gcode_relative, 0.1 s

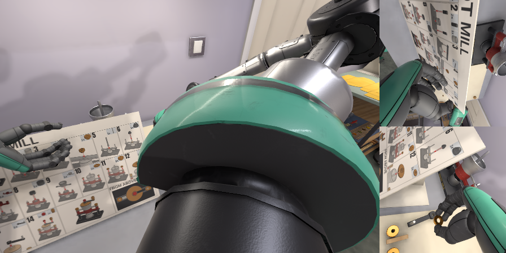R 247 -506 138, 3 0 -100, 99 11 3, 13, tips 13 30 124, 24 60 126, 6 57 125, -10 42 58, -21 41 53. L 419 -286 283, -27 -95 -17, 1 -18 98, 30, tips 15 -24 124, 21 -69 126, 4 -69 125, -12 -70 122, -28 -72 109. Base. Head -73 38. Camera 44 -83 565, 20 -76 -62, -96 -29 4

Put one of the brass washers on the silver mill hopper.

T1 G91 G1 X19.9 Y-9.0 Z7.8 A-0.3 B0.0 C-2.7 S0.1
T2 G91 G1 X0.0 Y0.0 Z0.0 A0.0 B0.0 C0.0 S29.9
